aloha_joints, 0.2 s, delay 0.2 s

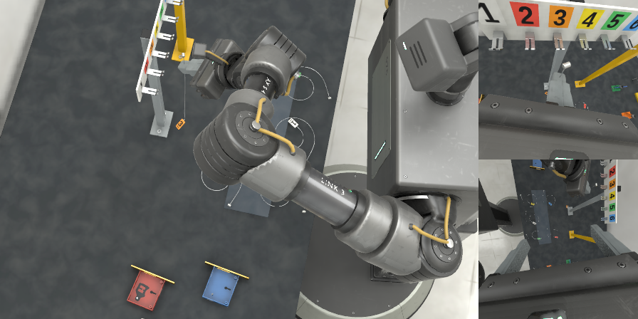R joints 11 134 42 141 -38 46 -76, 297 -232 625, 29 31 -91, 95 -4 30, 110. L joints 118 -12 -106 112 -68 -29 11, 501 -113 419, 67 -31 -67, -42 -91 -1, 0. Torso joints 886. Camera 401 556 1876, -1 -31 -95, -100 -6 3
[2.065, -0.204, -1.855, 1.960, -1.184, -0.513, 0.191, 0.00, 0.192, 2.339, 0.729, 2.467, -0.663, 0.810, -1.328, 1.00, 0.886]

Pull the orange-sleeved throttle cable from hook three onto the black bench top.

[2.017, -0.273, -1.867, 1.874, -1.153, -0.536, 0.134, 0.00, 0.193, 2.337, 0.727, 2.466, -0.665, 0.810, -1.332, 1.00, 0.886]
